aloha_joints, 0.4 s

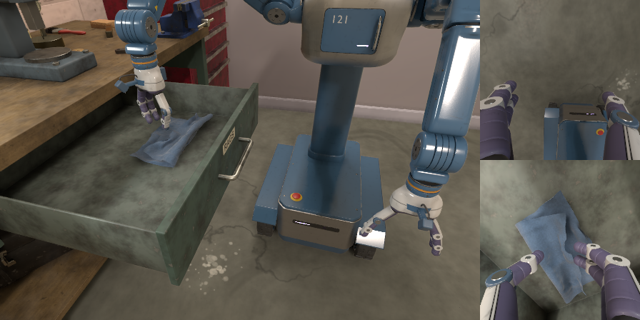R joints 147 45 92 135 55 -61, 511 -462 718, 0 1 -100, -46 -89 -1, 45, tips 0 -34 146, 12 29 147, -12 29 147. L joints 113 -7 83 6 -26 92, 589 176 540, 5 -1 -100, 1 -100 1, 126, tips 0 75 145, 12 -74 147, -12 -74 147. Torso joints 484. Camera 1103 -30 1085, -76 -26 -59, -30 95 -3
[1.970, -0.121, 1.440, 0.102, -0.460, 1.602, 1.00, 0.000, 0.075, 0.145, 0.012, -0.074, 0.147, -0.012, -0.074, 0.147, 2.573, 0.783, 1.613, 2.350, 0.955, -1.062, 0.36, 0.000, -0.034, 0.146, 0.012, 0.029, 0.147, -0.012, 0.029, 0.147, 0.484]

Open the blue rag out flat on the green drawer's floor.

[1.970, -0.121, 1.439, 0.102, -0.461, 1.603, 1.00, 0.000, 0.075, 0.145, 0.012, -0.074, 0.147, -0.012, -0.074, 0.147, 2.474, 0.779, 1.538, 2.409, 0.902, -1.157, 0.22, 0.000, -0.024, 0.146, 0.012, 0.022, 0.147, -0.012, 0.022, 0.147, 0.484]
